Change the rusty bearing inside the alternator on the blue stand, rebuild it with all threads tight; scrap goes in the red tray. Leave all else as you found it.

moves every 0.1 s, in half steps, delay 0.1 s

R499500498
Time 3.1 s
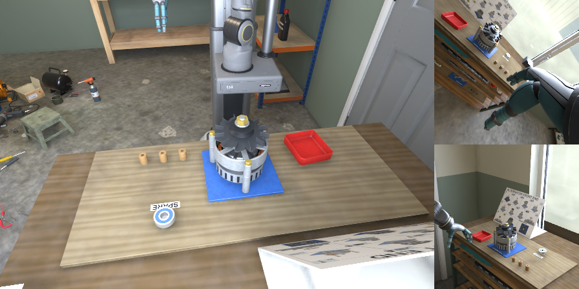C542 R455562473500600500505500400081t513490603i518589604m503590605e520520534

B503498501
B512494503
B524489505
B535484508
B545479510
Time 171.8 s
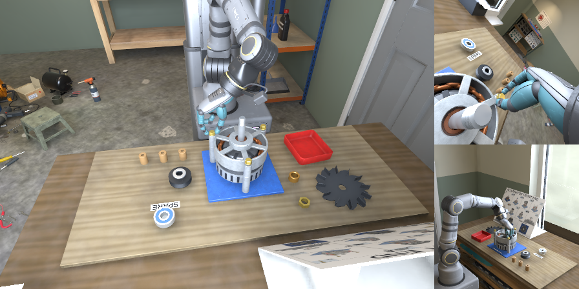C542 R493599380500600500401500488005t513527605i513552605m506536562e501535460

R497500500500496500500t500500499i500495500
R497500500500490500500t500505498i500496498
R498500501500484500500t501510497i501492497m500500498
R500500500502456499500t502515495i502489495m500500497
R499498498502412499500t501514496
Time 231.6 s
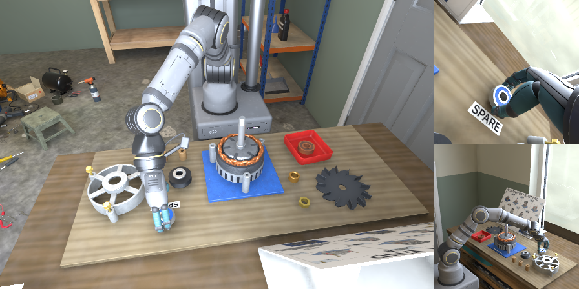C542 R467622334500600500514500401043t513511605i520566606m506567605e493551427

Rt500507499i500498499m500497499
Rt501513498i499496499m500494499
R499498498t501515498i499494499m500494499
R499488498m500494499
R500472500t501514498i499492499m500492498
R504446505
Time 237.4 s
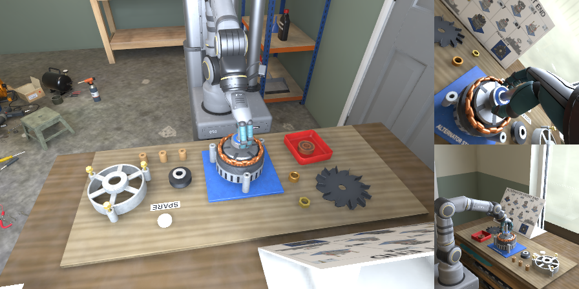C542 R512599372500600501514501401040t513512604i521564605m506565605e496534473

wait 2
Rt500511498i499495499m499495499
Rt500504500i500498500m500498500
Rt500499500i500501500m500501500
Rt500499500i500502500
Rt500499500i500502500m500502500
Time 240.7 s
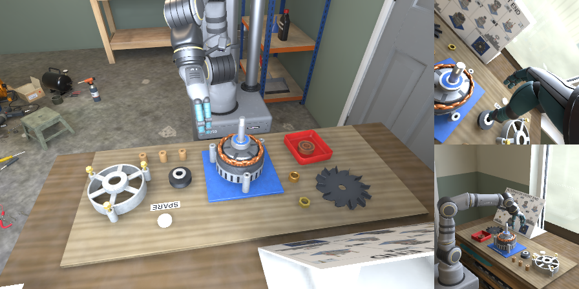C542 R486582366500600501517501401061t513502605i520576605m506576605e496534467

R369564469498476501500
R369564469498468501500
R369564469497462500500e468554367
R370564471497458500500
R373562471497458500500
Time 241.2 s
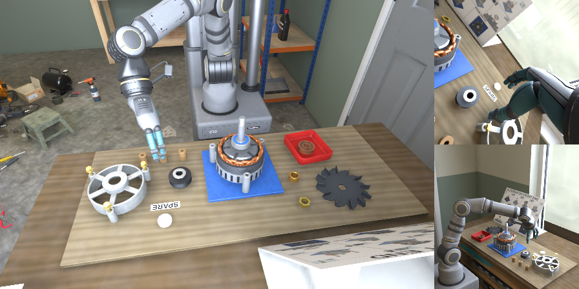C542 R460595360500600501533501406061t513502605i520576605m506576605e495539445

R381560472498460501500
R399552477498466501500
R424540483498474501500
R453524490497484500500
hold
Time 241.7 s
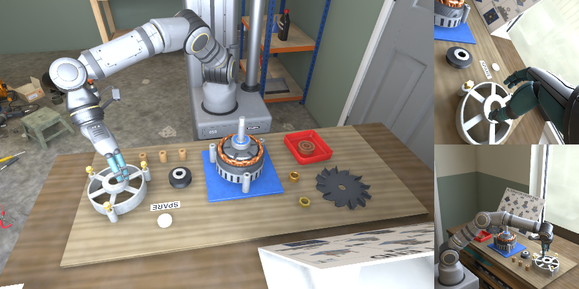C542 R437606355500600501557500418061t513502605i520576605m506576605e478556427

hold
hold
R500500500
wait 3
R501500502
hold
hold
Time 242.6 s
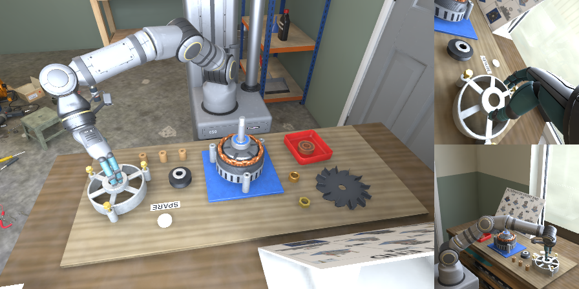C542 R434608355500600500559499419061t513502605i520576605m506576605e475559425

hold
R500518500t500497500i500503500m500503500
R500538500t500496500i500505500m500505500
R502552499
R502550499
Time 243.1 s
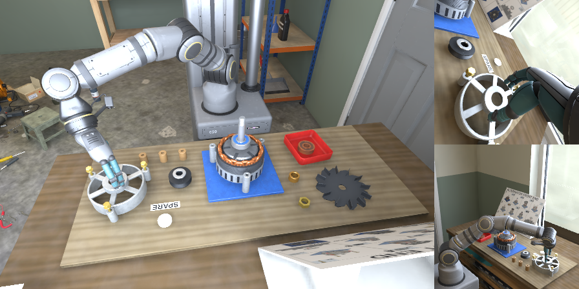C542 R435611355500600499559499419068t513499605i520579605m506579605e475559425

R502534499501500502500
hold
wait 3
Rt500503500i500498500m500497500
Rt500505500i500495500m500495500
Rt500505500m500495500
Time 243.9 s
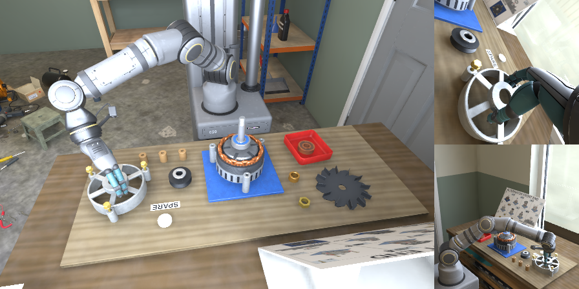C542 R435617355500600500559500419069t513499605i520580605m506580605e476560424

Rt500505500i500495500m500495500
Rt500505500i500495500m500495500
Rt500505500i500495500m500495500
Rt500499500i500495500m500495500
Rt500499500i500495500m499500500
Rm500501500
R498500501t500507500i500498500m500497500
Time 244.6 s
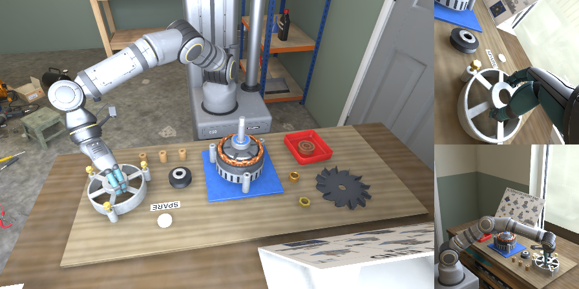C542 R435617354500600500559500419056t513504605i519572605m505573605e476560424

Rt501520499i500491500m500490499
Rt502532495i499484499m500484497
R500498500t502534493i499481498m499483496
R500490500t502534492i499481497m499482496
R500474500i499481497
R500446500m500482496
R503420500
R512404503
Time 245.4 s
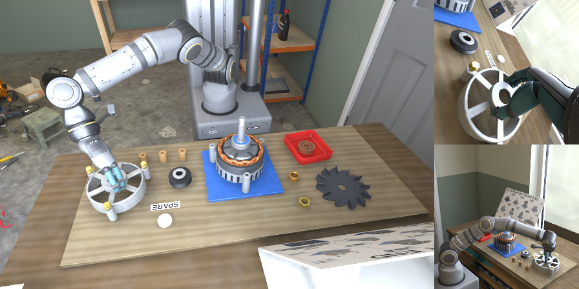C542 R434614355500600500559500419051t513507605i520571605m505571605e475559425

R529400506
R557406513e542456524
R582416517
R601422523
R610424526
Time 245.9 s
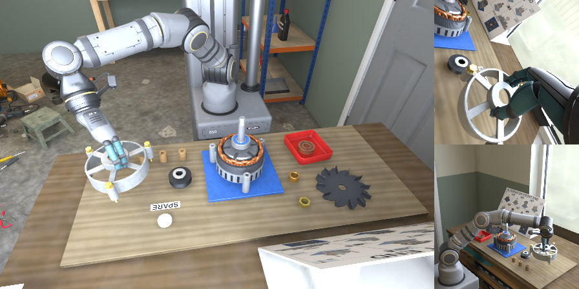C542 R442596356499600500559500419051t512507605i520571605m505571605e481552429

R614424528
R614424528502498499500
R616424527
R615424526
R615424526499498498500
